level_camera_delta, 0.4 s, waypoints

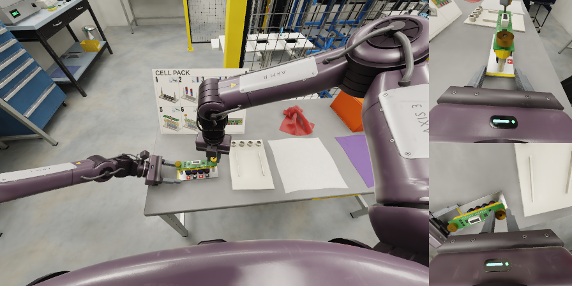R -2 515 316, 0 100 0, 99 0 -16, 23. L -151 606 301, 89 45 9, 11 0 -99, 64. Base. Head -6 53. Camera 623, 0 80 60, 100 0 0

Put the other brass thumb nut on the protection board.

R501505500500500500477 L500500500500500500490 B500500500
